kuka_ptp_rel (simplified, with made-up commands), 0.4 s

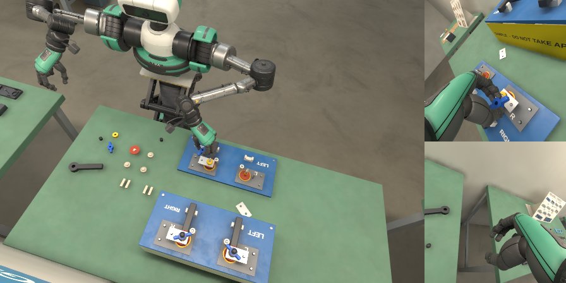R joints 141 69 -98 126 -98 102 -99, 437 -264 262, 1 0 -100, 86 -50 1, 29, tips 15 25 125, 24 69 126, 6 68 125, -10 40 66, -21 39 60. L joints 129 65 -114 121 70 -105 119, 467 325 124, 1 -1 -100, -35 -94 1, 16, tips 15 -31 125, 23 -62 125, 7 -62 125, -10 -43 56, -22 -42 51. Torso joints 206. Base. Camera 949 428 990, -52 -7 -85, -27 96 8

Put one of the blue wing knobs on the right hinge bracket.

R: PTP_REL {A1 0.01, A2 0.06, A3 0.02, A4 0.17, A5 0.03, A6 0.04, A7 0.11}
R: GRIP(28.8)
L: PTP_REL {A1 -1.09, A2 2.16, A3 -2.06, A4 -3.02, A5 -2.60, A6 1.67, A7 -0.75}
L: GRIP(0.9)
L: SET_thumb({thumb_x 0.4, thumb_y 4.1, thumb_z 1.7})
L: SET_index({index_x 0.9, index_y -2.3, index_z 0.7})
L: SET_middle({middle_x -0.6, middle_y -1.8, middle_z 0.8})
